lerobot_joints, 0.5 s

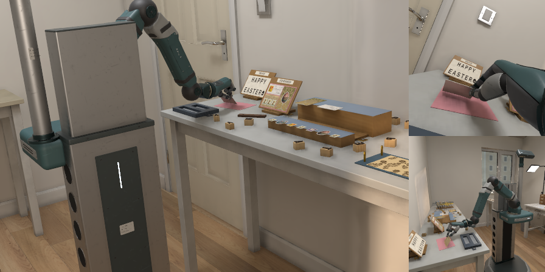R joints 81 45 110 -55 20, 187 -663 847, 30 -65 -70, -16 -76 64, 0, tips 15 39 124, 17 51 125, 6 44 66. Torso joints 527. Base. Camera -1482 524 1283, 81 -51 -28, -55 -83 -8
{"j1.pos": 81.3, "j2.pos": 45.5, "j3.pos": 110.0, "j4.pos": -55.5, "j5.pos": 19.7, "grip.pos": 0, "thumb_x.pos": 14.8, "thumb_y.pos": 39.4, "thumb_z.pos": 124.5, "index_x.pos": 17.1, "index_y.pos": 50.7, "index_z.pos": 125.5, "middle_x.pos": 6.3, "middle_y.pos": 43.9, "middle_z.pos": 65.8, "t1.pos": 527.4, "forward.pos": 0.0, "left.pos": 0.0, "turn_left.pos": 0.0}

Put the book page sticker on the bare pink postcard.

{"j1.pos": 81.3, "j2.pos": 47.4, "j3.pos": 111.3, "j4.pos": -61.0, "j5.pos": 19.7, "grip.pos": 0, "thumb_x.pos": 17.4, "thumb_y.pos": 45.3, "thumb_z.pos": 123.0, "index_x.pos": 17.6, "index_y.pos": 44.3, "index_z.pos": 123.5, "middle_x.pos": 6.3, "middle_y.pos": 44.4, "middle_z.pos": 65.2, "t1.pos": 527.5, "forward.pos": 0.0, "left.pos": 0.0, "turn_left.pos": 0.0}
